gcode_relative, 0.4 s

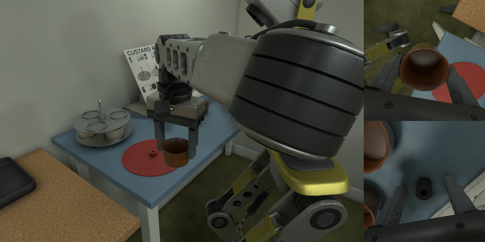R 319 -316 22, 0 0 -100, 98 21 0, 59. L 314 177 163, 0 0 -100, 90 -44 0, 66. Base. Camera 300 624 463, 0 -89 -46, -100 0 0

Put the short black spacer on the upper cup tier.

T1 G91 G1 X0.0 Y0.0 Z0.0 A0.0 B0.0 C0.0 S48.5
T2 G91 G1 X0.0 Y0.0 Z0.0 A0.0 B0.0 C0.0 S62.3
